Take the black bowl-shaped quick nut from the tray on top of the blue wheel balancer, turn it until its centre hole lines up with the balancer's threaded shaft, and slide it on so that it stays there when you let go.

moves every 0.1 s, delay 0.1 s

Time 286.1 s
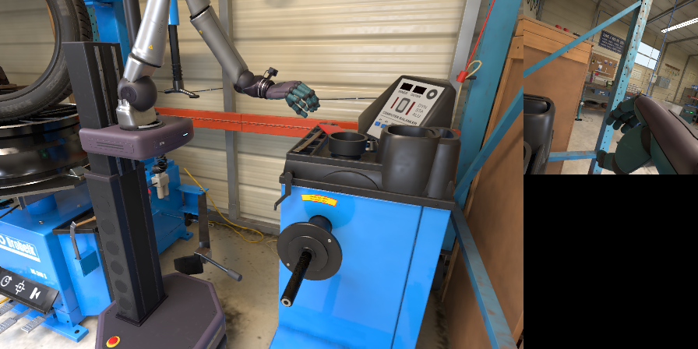C522 R537542486568572485548441435041t515519624i521575626m504575626r488576622l473578609e441451484

R532520555496491511500
R532521554495491511500
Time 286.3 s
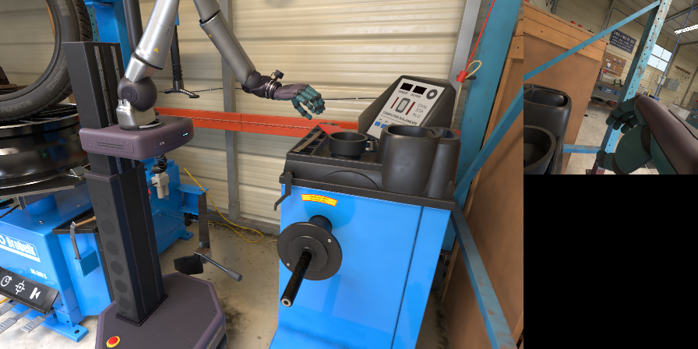C522 R545547499563577487557443441041t515519624i521575626m504575626r488576622l473578609e450455487

R532522554495491511500
R533523553495491511500
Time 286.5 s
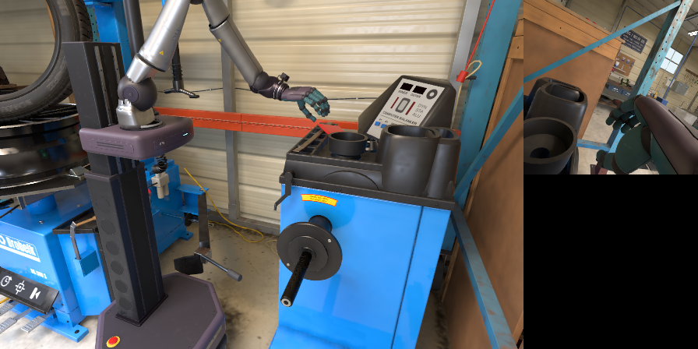C522 R550551508558581488564446446041t515519624i521575626m504575626r488576622l473578609e456459490

R532522548497493508500
R528521542
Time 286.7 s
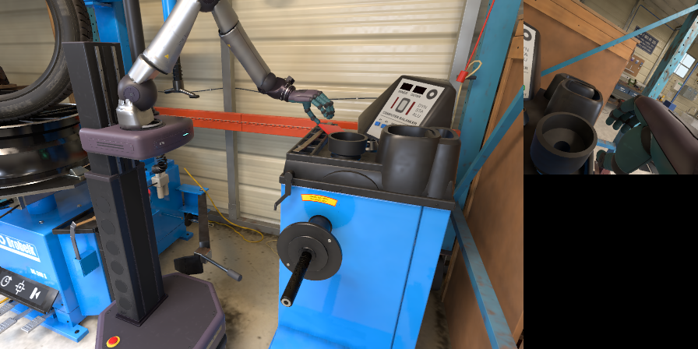C522 R555555515554583488569448450041t515519624i521575626m504575626r488576622l473578609e459462491

R523518533
R518515525500500500500
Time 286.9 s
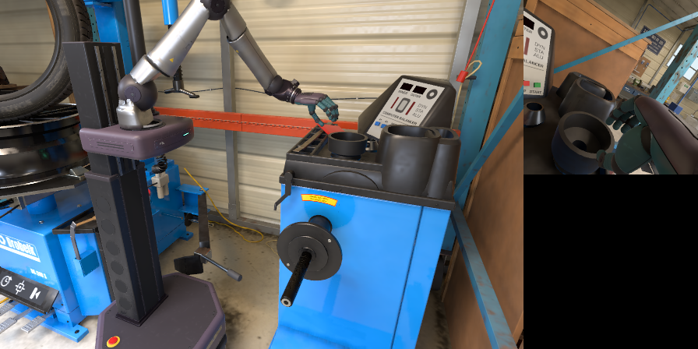C522 R560559523552585489571449451041t515519624i521575626m504575626r488576622l473578609e464467495

R512510516
R506505508
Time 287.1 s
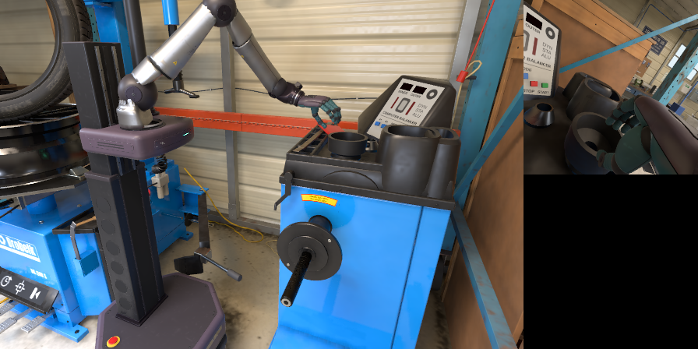C522 R564562528552585488571450451041t515519624i521575626m504575626r488576622l473578609e469472499

hold
hold
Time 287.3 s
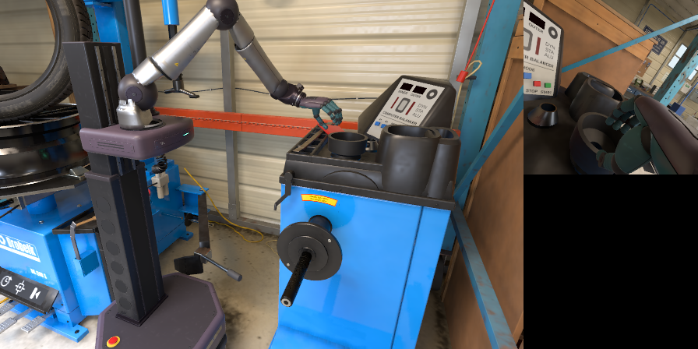C522 R564562529552585488571450451041t515519624i521575626m504575626r488576622l473578609e470473499

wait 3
R498498499
hold
hold
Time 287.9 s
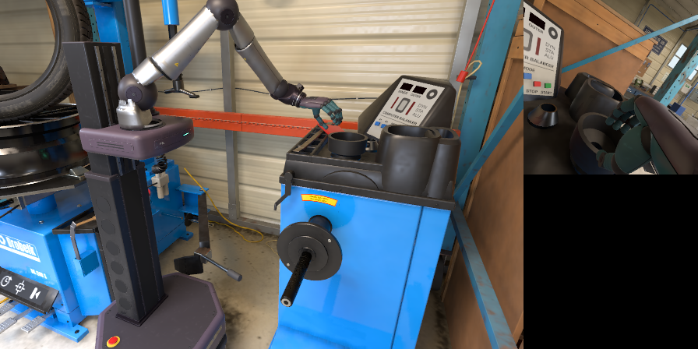C522 R564562528552585489571449451041t515519624i521575626m504575626r488576622l473578609e470473499

R498498499
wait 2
R499511500
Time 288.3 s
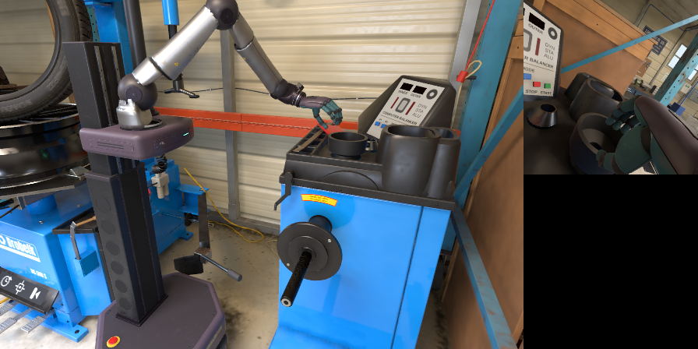C522 R564562528552585489571449451041t515519624i521575626m504575626r488576622l473578609e470473499

R499524500
R499533500
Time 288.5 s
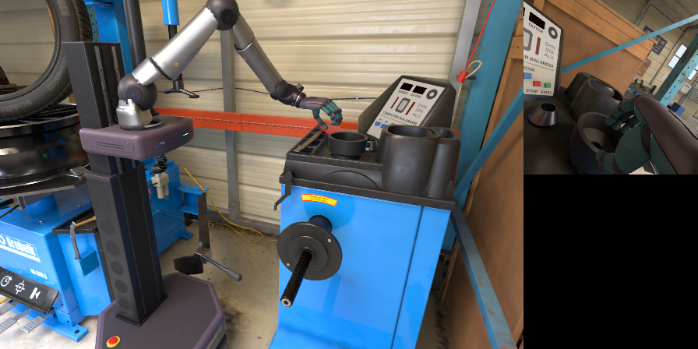C522 R564565528552585489571449451041t515519624i521575626m504575626r488576622l473578609e471475500

R499534500t500505501i500494500m500494500r500495500l500496500
R498528500
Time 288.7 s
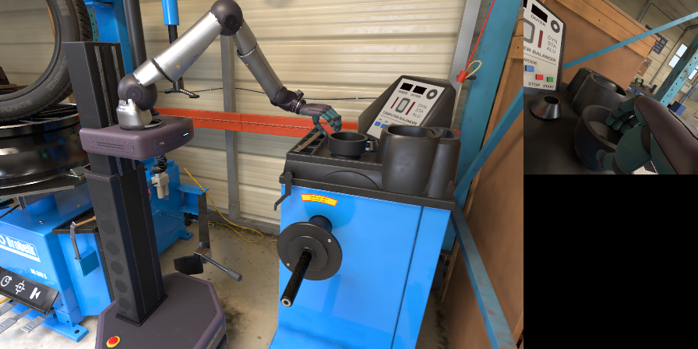C522 R564571528552585488571450451040t515519624i521574626m504574626r488575622l473577609e474479501

R498521500t500502500i500498500m500498500r500495500l500495500
Rt501509498i500495499m500497499
